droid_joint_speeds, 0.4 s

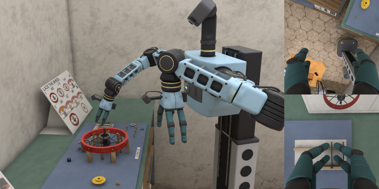R joints 91 78 -114 109 -118 56 -29, 485 -398 55, 35 -12 -93, -32 -95 0, 9, tips 19 -13 131, 19 13 131, -19 13 131, -19 -13 131. L joints 104 88 -77 127 -73 111 -48, 331 340 293, 0 0 -100, 0 -100 0, 112, tips 19 66 131, 19 -66 131, -19 -66 131, -19 66 131. Torso joints 715. Base. Camera 616 1159 683, -22 -93 -30, -97 24 -2

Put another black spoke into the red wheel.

[-0.08, -0.04, -0.03, -0.03, -0.10, -0.08, 0.08, 0.91, 0.000, 0.000, 0.000, 0.000, 0.000, 0.000, 0.000, 0.000, 0.000, 0.000, 0.000, 0.000, 0.00, 0.00, 0.00, 0.00, 0.00, 0.00, 0.00, 0.00, 0.000, 0.000, 0.000, 0.000, 0.000, 0.000, 0.000, 0.000, 0.000, 0.000, 0.000, 0.000, 0.000, 0.000, 0.000, 0.000]
